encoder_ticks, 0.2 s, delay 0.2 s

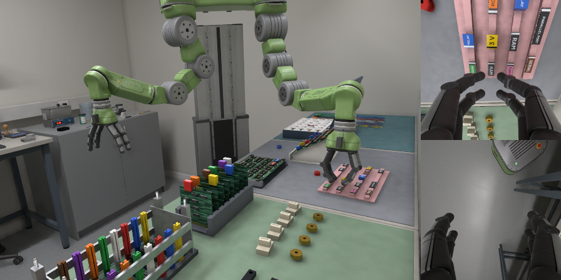R joints 65 -30 74 69 121 147 0, 229 -519 140, 0 0 -100, 57 82 0, 126, tips 18 -74 147, 18 74 147, -18 74 147, -18 -74 147. L joints 3 21 18 61 147 117 -1, 602 192 54, 8 -11 -99, 77 64 -1, 20, tips 18 18 147, 18 -18 147, -18 -18 146, -18 18 146. Torso joints 820. Base. Camera 1348 -353 425, -95 19 -26, 21 98 -6
2793,1702,2888,2829,3423,3717,2051,126,18,-74,147,18,74,147,-18,74,147,-18,-74,147,2078,2282,2258,2737,3724,3380,2032,20,18,18,147,18,-18,147,-18,-18,146,-18,18,146,820,0,0,2048

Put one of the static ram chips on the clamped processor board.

2792,1702,2887,2829,3423,3717,2052,126,18,-74,147,18,74,147,-18,74,147,-18,-74,147,2075,2284,2245,2734,3736,3348,2047,21,18,18,147,18,-19,147,-18,-18,146,-18,18,147,820,0,0,2048
